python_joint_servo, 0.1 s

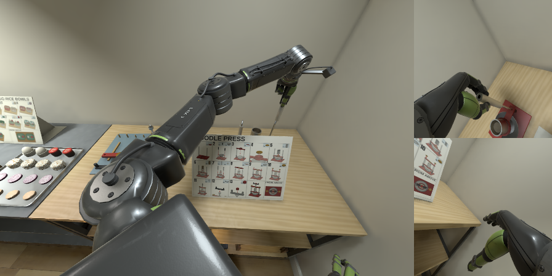R joints 26 47 -90 129 -47 -86 96, 368 -135 71, 58 0 -81, 81 -2 58, 96, tips 15 -12 123, 21 106 124, 4 106 125, -13 107 122, -28 104 102. L joints 96 27 -78 47 60 -76 41, 709 294 336, -1 0 -100, -93 -36 1, 11, tips 15 -33 124, 23 -59 125, 6 -58 125, -10 -43 56, -22 -42 51. Torso joints 453. Base. Head 51 43. Camera 76 65 648, 46 58 -68, 78 -63 0
right.servo_j([0.453, 0.813, -1.571, 2.252, -0.822, -1.493, 1.678])
right.gripper.move(0.096)
right.move_thumb(0.015, -0.012, 0.123)
right.move_index(0.021, 0.106, 0.124)
right.move_middle(0.004, 0.106, 0.125)
right.move_ring(-0.013, 0.107, 0.122)
right.move_little(-0.028, 0.104, 0.102)
left.servo_j([1.673, 0.472, -1.366, 0.812, 1.050, -1.321, 0.711])
left.gripper.move(0.011)
left.move_thumb(0.015, -0.033, 0.124)
left.move_index(0.023, -0.059, 0.125)
left.move_middle(0.006, -0.058, 0.125)
left.move_ring(-0.010, -0.043, 0.056)
left.move_little(-0.022, -0.042, 0.051)
torso.move(0.453)
base.move(0.000, 0.000, 0.000)
head.move(0.895, 0.742)

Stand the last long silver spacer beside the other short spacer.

left.servo_j([1.668, 0.479, -1.364, 0.817, 1.049, -1.318, 0.710])
left.gripper.move(0.000)
left.move_thumb(0.017, -0.047, 0.119)
left.move_index(0.021, -0.048, 0.121)
left.move_middle(0.006, -0.052, 0.123)
left.move_ring(-0.011, -0.042, 0.056)
left.move_little(-0.021, -0.041, 0.052)
head.move(0.892, 0.741)
